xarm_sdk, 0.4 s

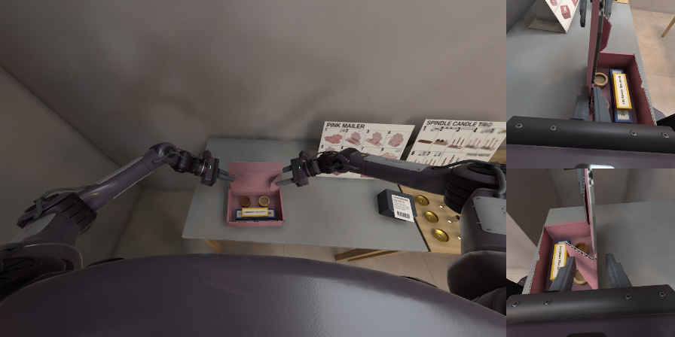R 502 -82 187, -4 84 -55, 100 5 -1, 44. L 492 118 187, 3 -84 -55, -100 -5 1, 5. Base. Camera 128 5 816, 55 3 -83, 5 -100 0
right.set_servo_cartesian([501.9, -81.8, 187.3, -179.2, -57.0, 92.1])
right.set_gripper_position(343)
left.set_servo_cartesian([492.2, 117.6, 186.7, 179.2, -56.8, -86.6])
left.set_gripper_position(40)
base.move(0.0, 0.0, 0.0)

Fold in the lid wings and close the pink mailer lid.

right.set_servo_cartesian([499.7, -81.4, 187.6, -178.9, -57.0, 91.3])
right.set_gripper_position(3)
left.set_servo_cartesian([491.5, 115.6, 186.9, 179.2, -56.9, -86.7])
left.set_gripper_position(0)
base.move(0.1, -0.1, 0.0)
